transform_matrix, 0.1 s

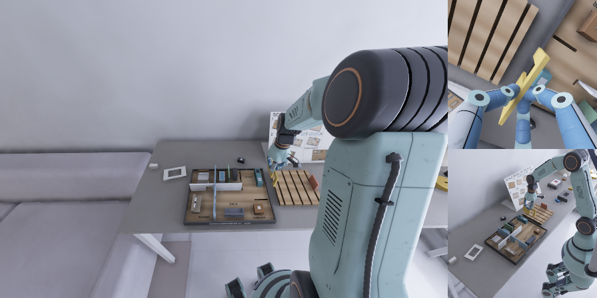R 383 -193 141, 1 -1 -100, 34 94 -1, 2, tips 0 -12 147, 6 5 145, -6 5 146. Base. Camera 50 181 692, 67 -26 -69, -36 -93 0
matrix: -0.941 0.337 0.009 0.383 0.337 0.941 -0.010 -0.193 -0.011 -0.006 -1.000 0.141; gripper: 0.002; thumb: 0.000 -0.012 0.147; index: 0.006 0.005 0.145; middle: -0.006 0.005 0.146
base: 0.000 0.000 0.000

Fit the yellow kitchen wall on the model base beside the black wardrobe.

matrix: -0.941 0.337 0.012 0.407 0.337 0.942 -0.003 -0.148 -0.013 0.001 -1.000 0.139; gripper: 0.000; thumb: 0.000 0.003 0.139; index: -0.007 -0.005 0.136; middle: 0.007 -0.004 0.136
